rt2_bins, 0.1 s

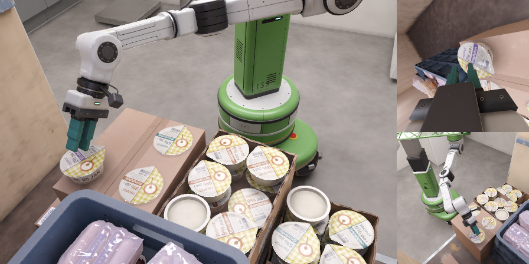R 494 -780 476, 41 -50 -77, -49 59 -64, 24. Camera 1113 -671 1036, -69 20 -70, 34 94 -6

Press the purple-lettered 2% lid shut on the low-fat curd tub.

0 128 128 128 128 128 128 254
